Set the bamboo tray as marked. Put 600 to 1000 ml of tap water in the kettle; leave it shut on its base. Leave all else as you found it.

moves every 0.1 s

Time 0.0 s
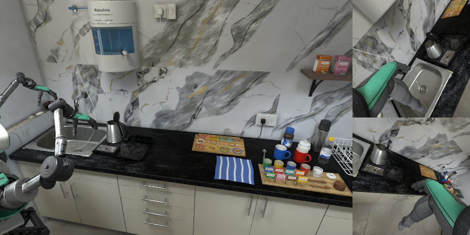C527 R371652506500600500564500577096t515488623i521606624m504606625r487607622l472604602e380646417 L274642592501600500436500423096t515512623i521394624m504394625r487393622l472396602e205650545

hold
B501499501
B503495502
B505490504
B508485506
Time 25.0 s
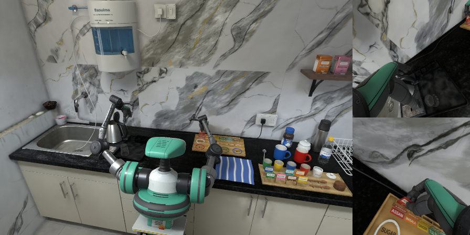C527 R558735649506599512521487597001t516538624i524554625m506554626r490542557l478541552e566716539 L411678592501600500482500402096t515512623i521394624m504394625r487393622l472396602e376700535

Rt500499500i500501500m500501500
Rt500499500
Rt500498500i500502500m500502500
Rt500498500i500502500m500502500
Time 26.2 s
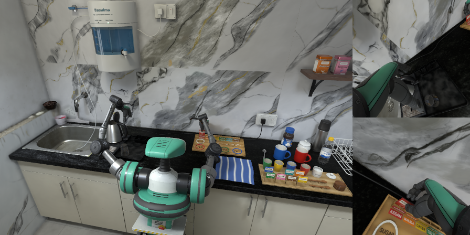C527 R559731649505599512521487597014t515532624i524561625m506562625r490541563l478540557e565714540 L411678592501600500482500402096t515512623i521394624m504394625r487393622l472396602e376700535

R508469489r500500502l501500502
R520475478r500500502
R531487467499500501500
R539497459r500499501l500499501
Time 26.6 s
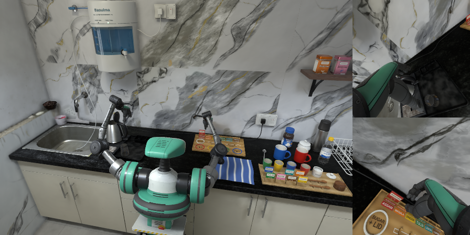C527 R567723639505599512522487597014t515532624i524561625m506562625r490541565l478540559e573713535 L411678592501600500482500402096t515512623i521394624m504394625r487393622l472396602e376700535

R540500456498500501500r500499501e550511468
R539500456e545508465
R539500456498500501500
R539500456498500501500l501500500
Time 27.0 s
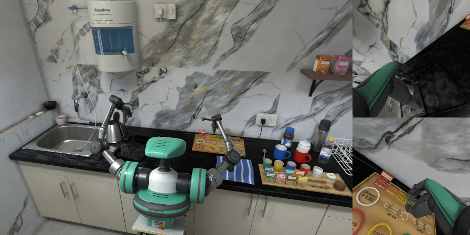C527 R582723622505599511522488597014t515532624i524561625m506562625r490540566l478539559e592717522 L411678592501600500482500402096t515512623i521394624m504394625r487393622l472396602e376700535

R540500456498500501500
R540500457498500501500
R540500456498500501500
R539499456
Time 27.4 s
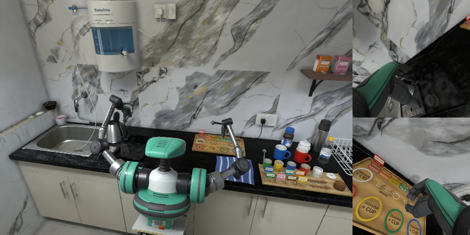C527 R598723605504600509522490597014t515532624i524561625m506562625r490540566l479539559e603720507 L411678592501600500482500402096t515512623i521394624m504394625r487393622l472396602e376700535

R539499457498500501500
R537499459
R535500461498499501500
R529499468e508499472
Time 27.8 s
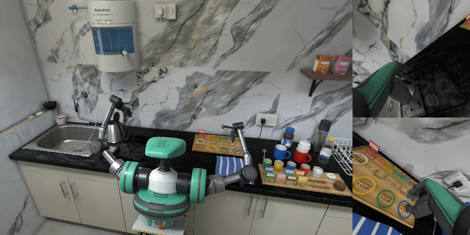C527 R613723589503600507521492597014t515532624i524561625m506562625r490540566l479539559e609722491 L411678592501600500482500402096t515512623i521394624m504394625r487393622l472396602e376700535

R521500476498500500500e505497479
R512499487
R505500494
hold
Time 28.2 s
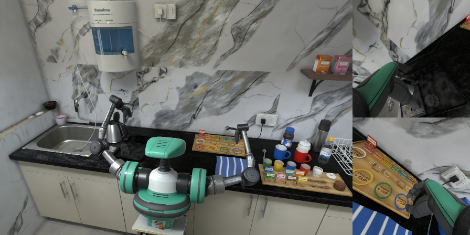C527 R617723584503600506522494597014t515532624i524561625m506562625r490540566l479539559e610721485 L411678592501600500483500402096t515512623i521394624m504394625r487393622l472396602e376700535

hold
hold
hold
B500493499
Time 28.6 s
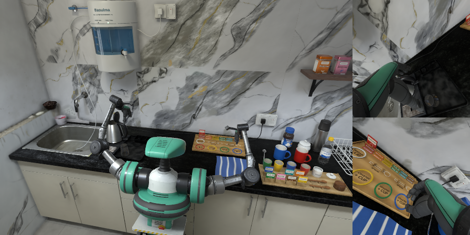C527 R617723584503600506522494597014t515532624i524561625m506562625r490540566l479539559e610721485 L411678592501600500482500402096t515512623i521394624m504394625r487393622l472396602e376700535

B500480498
B500464497
B499453496
B499448495
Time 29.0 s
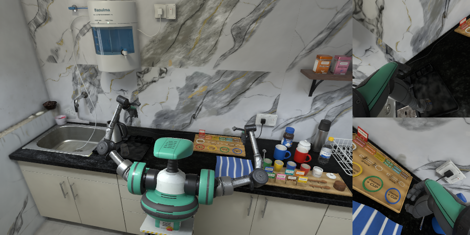C527 R632723580503600506523494597014t515532624i524561625m506562625r490540566l479539559e622721482 L426678590501600500481500402096t515512623i521394624m504394625r487393622l472396602e388700534

B499450496
B500459497
B500474498
hold
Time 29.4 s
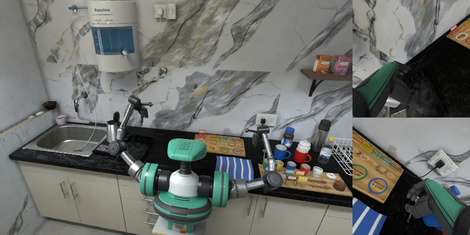C527 R649724575502600506524494597014t515532624i524561625m506562625r490540566l479539559e639721477 L443678587500600500481500402096t515512623i521394624m504394625r487393622l472396602e405700531

hold
R495497501
hold
hold
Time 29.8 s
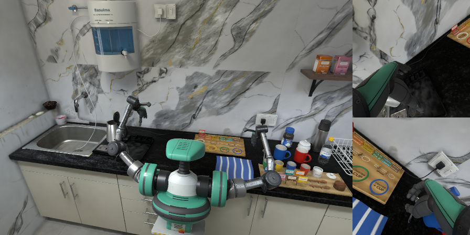C527 R647723576503600506523494597014t515532624i524561625m506562625r490540566l479539559e639721478 L441678587501600500481500402096t515512623i521394624m504394625r487393622l472396602e405700531

hold
hold
hold
hold
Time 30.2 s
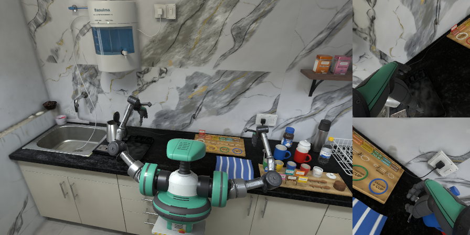C527 R647723576503600506523494597014t515532624i524561625m506562625r490540566l479539559e639721477 L441678587501600500481500402096t515512623i521394624m504394625r487393622l472396602e405700531

hold
hold
hold
hold
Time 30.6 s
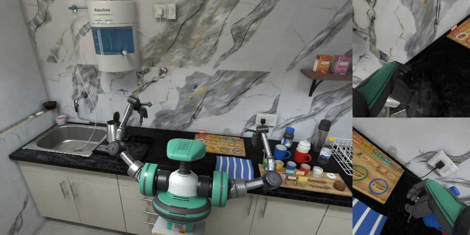C527 R648723576503600506524494597014t515532624i524561625m506562625r490540566l479539559e639721477 L442678587501600500481500402096t515512623i521394624m504394625r487393622l472396602e405700531

hold
R507500492
R515500484
R525500473499500500500
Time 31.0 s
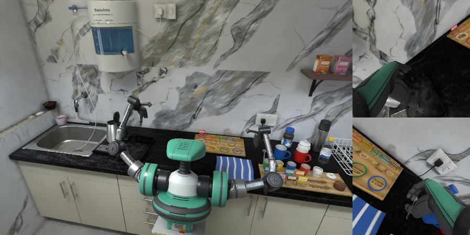C527 R651723572503600506523494597014t515532624i524561625m506562625r490540566l479539559e639721475 L441678588501600500481500402096t515512623i521394624m504394625r487393622l472396602e405700531

R532500465
R537501459499500501500
R539501457499500501500
R539501457
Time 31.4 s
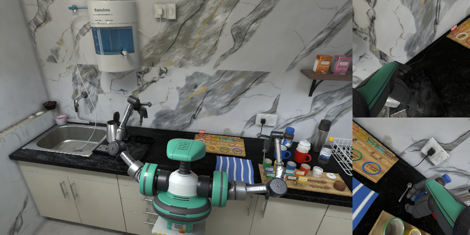C527 R666724556502600504523495597014t515532624i524561625m506562625r490540566l479539559e640722463 L442678587501600500481500402096t515512623i521394624m504394625r487393622l472396602e405700531

R540501457498499501500
R540501457
R540501457
R540501457499500500500
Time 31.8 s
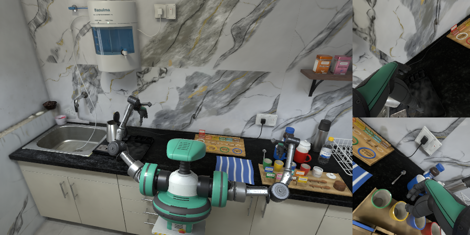C527 R682724538501600503522497597014t515532624i524561625m506562625r490540566l479539559e639721455 L442678587501600500481500402096t515512623i521394624m504394625r487393622l472396602e405700531

R539501456
R539501457498500500500
R539502457
R536503461
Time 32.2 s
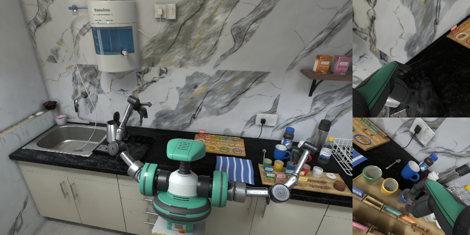C527 R697725521501600502522498597014t515532624i524561625m506562625r490540566l479539559e639721452 L441678587501600500481500402096t515512623i521394624m504394625r487393622l472396602e405700531

R532505466499500500500
R520510478
R510514489
R503510497499500500500
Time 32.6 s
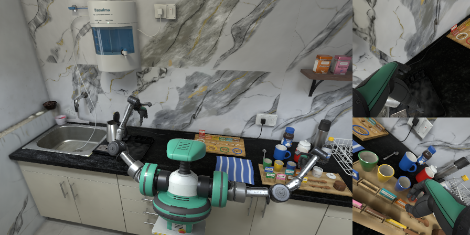C527 R705729513500600501522499598014t515532624i524561625m506562625r490540566l479539559e639721452 L442678587501600500481500402096t515512623i521394624m504394625r487393622l472396602e405700531

R501503499
hold
hold
hold
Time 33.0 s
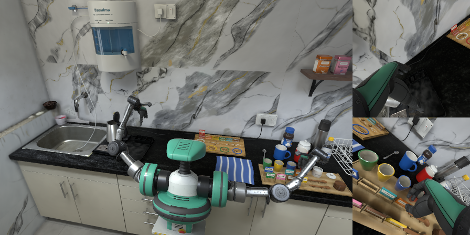C527 R705730513500600501522499598014t515532624i524561625m506562625r490540566l479539559e639721452 L442678587501600500481500402096t515512623i521394624m504394625r487393622l472396602e405700531

R498507500
R497514500
R498518499
R499515499500499500500e498503490
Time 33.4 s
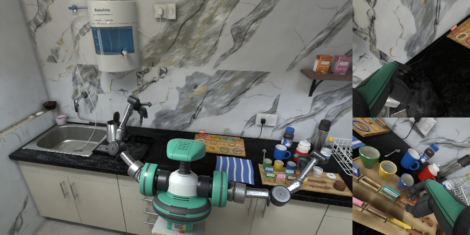C527 R704735513500600500522500598014t515532624i524561625m506562625r490540566l479539559e638721448 L442678587501600500481500402096t515512623i521394624m504394625r487393622l472396602e405700531

R500510500e499504496
hold
hold
hold
Rt500503500i500499500m500497500
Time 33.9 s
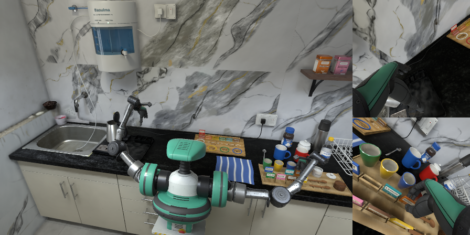C527 R704737513500600500521500598014t515532624i524561625m506562625r490540566l479539559e638722447 L442678587501600500481500402096t515512623i521394624m504394625r487393622l472396602e405700531

Rt500505500i500497500m500495500
Ri500497500m500495500
Rt500504500i500496500m500495500
Rt500504500i500496500m500495500
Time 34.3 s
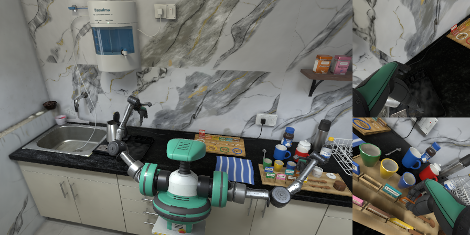C527 R704737513500600500521500598004t515537624i524557625m506556625r490540566l479539559e638721447 L442678587501600500481500402096t515512623i521394624m504394625r487393622l472396602e405700531

Rt500504500i500496500m500495500
Rt500499500i500496501m500500499
Rt500502499i499500500m500498499
Rt500507498i499499499m499496498r500500499
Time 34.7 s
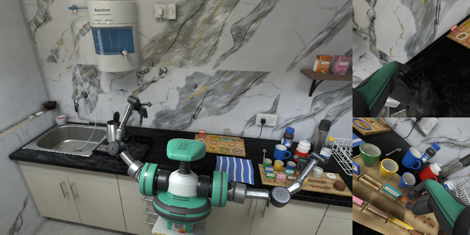C527 R704737513500600500521500598003t515537625i523555626m507555626r490540566l479539559e638721447 L441678587501600500481500402096t515512623i521394624m504394625r487393622l472396602e405700531

Rt500510497i499498498m499495498r500500497l500500497
R500498499
R500490499t501507498i500497499r500500497l501500497
R500479500m500495498r500500497l501501498
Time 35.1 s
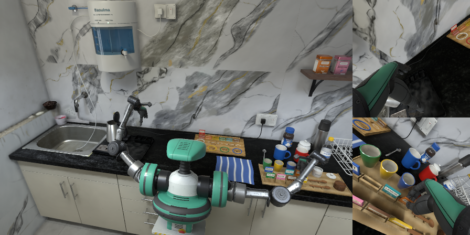C527 R704734513500600500521500598001t515539624i524556625m506555626r490540562l479539556e638721448 L442678587501600500481500402096t515512623i521394624m504394625r487393622l472396602e405700531

R500469501l501501498
R499464501r500500497l500500498
R498462502r500501497l500500498
R496462503
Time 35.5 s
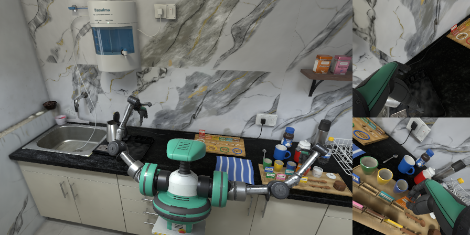C527 R704720514500600501521499598001t515539624i524556625m506554625r490540559l479540553e640719458 L442678587501600500481500402096t515512623i521394624m504394625r487393622l472396602e405700531

R492464508
R486467513500500500500r500501499l500501499
R477473522
R469481530501500501500
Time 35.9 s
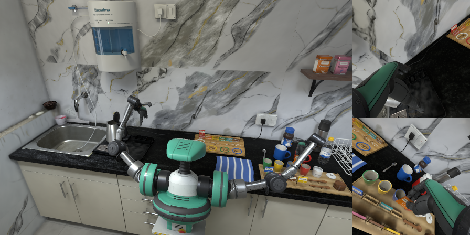C527 R697708520500600501521499598001t515539624i524556625m506554625r490541558l478541552e639715467 L442678587500600500481500402096t515512623i521394624m504394625r487393622l472396602e405700531

R463491537
R460498539502500501500
R458502540502500501500
R458502540503500502500
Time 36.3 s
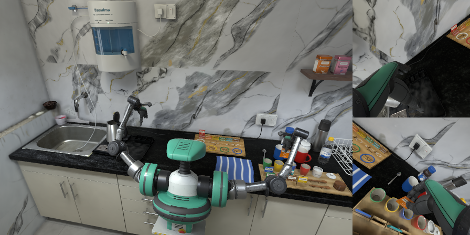C527 R681707536499600503522497598001t515539624i524556625m506554625r490541558l478541552e640718467 L442678587500600500481500402096t515512623i521394624m504394625r487393622l472396602e405700531

R458502540
R458502541502499502500
R458503541502499502500e500502510
R458503541e499500512
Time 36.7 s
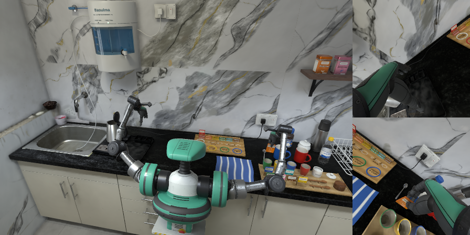C527 R664708552497600505521495598001t516539624i524556625m506554625r490541558l478541552e640720470 L442678587500600500481500402096t515512623i521394624m504394625r487393622l472396602e405700531

R458502539502500501500e498501516
R458502540503500501500e498501521
R459503540503500502500
R459503540
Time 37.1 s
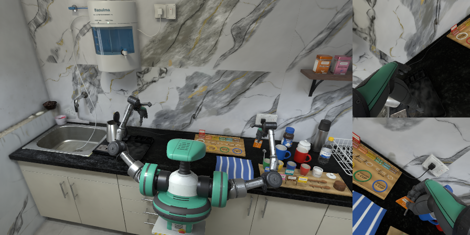C527 R648710568495600508521493597001t516539624i524556625m506554625r490541558l478541552e639720478 L441678587501600500481500402096t515512623i521394624m504394625r487393622l472396602e405700532

R458502540502500502500
R458502540502500501500
R458503540502500501500
R459503540502499501500
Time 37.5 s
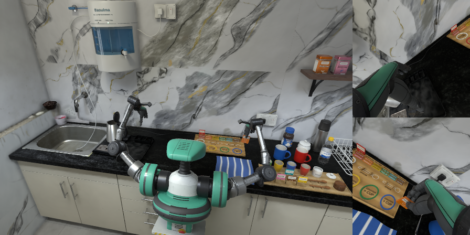C527 R631711585494599510521491597001t516539624i524556625m506554625r490541558l478541552e636720490 L442678587500600500481500402096t515512623i521394624m504394625r487393622l472396602e406700532

R459502540502499501500t500507498i499496499m500497499r500501499
R459502540502500501500e484494530
R458502540502500501500e481495531
R458502539503500501500e480495530
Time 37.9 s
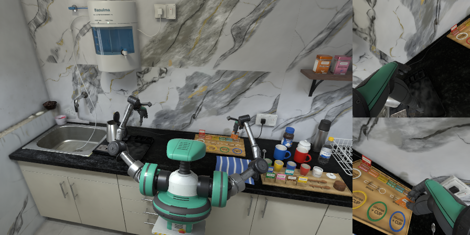C527 R614711601492599512521489597001t515539625i524555625m507555626r490542557l478541552e629718503 L442678587501600500481500402096t515512623i521394624m504394625r487393622l472396602e405700531

R458503540
R459503540502500501500
R459502540502500502500
R459502539503500501500
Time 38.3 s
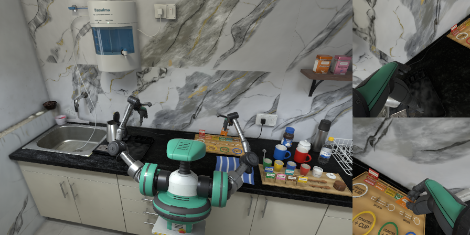C527 R598713617490598514521488597001t515539625i524555625m507555626r490542557l478541552e618716517 L442678588500600500481500402096t515512623i521394624m504394625r487393622l472396602e405700531

R458502540503500501500
R458503540503500501500
R460506540
R463510538502500501500
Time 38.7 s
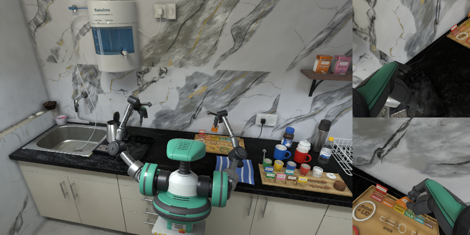C527 R582715633489598517521486597001t515539625i524555625m507555626r490542557l478541552e603713528 L441678587500600500481500402096t515512623i521394624m504394625r487393622l472396602e405700531

R471519532
R481526524502500500500
R492527515
R498522509
